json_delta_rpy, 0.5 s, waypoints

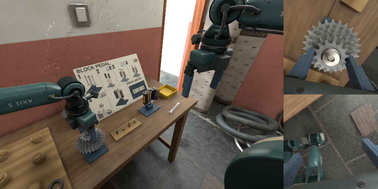R 335 -344 304, 0 0 -100, 0 -100 0, 110. L 477 26 113, 1 1 -100, -84 -54 -1, 58. Base. Camera 110 -37 508, 75 -34 -56, -41 -91 0

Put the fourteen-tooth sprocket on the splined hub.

{"left": {"position": {"x": 0.1, "y": -0.3, "z": -3.3}, "grip": 0.64}, "base": {"forward": -0.1, "left": 0.1, "turn_left": 0.0}}
